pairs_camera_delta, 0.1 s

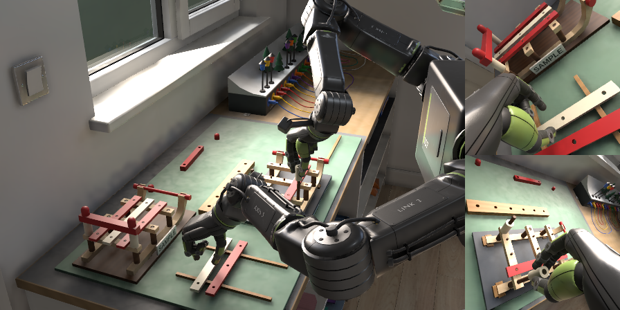R 157 34 1237, 2 88 48, -37 -44 82, 9, tips 14 34 124, 24 56 125, 6 59 125, -10 43 56, -22 42 51. L -58 222 1133, 2 89 46, 92 16 -35, 16, tips 15 -25 124, 15 -69 126, 7 -43 74, -10 -40 66, -22 -40 59. Base. Camera 763, -2 -89 -46

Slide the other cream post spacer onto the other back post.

R: position x=+0 y=+11 z=+5 grip=-9 thumb thumb_x=+1 thumb_y=+11 thumb_z=-3 index index_x=-1 index_y=-6 index_z=-2 middle middle_x=+0 middle_y=-6 middle_z=-2 ring ring_x=+0 ring_y=-1 ring_z=+0 little little_x=+0 little_y=+0 little_z=+0 | L: position x=+0 y=+0 z=+0 rotation rx=-0.1 ry=+0.0 rz=+0.0 thumb thumb_x=+0 thumb_y=+0 thumb_z=+0 index index_x=+0 index_y=+1 index_z=+0 middle middle_x=+0 middle_y=+0 middle_z=+0 ring ring_x=+0 ring_y=+0 ring_z=+0 little little_x=+0 little_y=+0 little_z=+0 | base forward=+0 left=+0 turn_left=+0.0
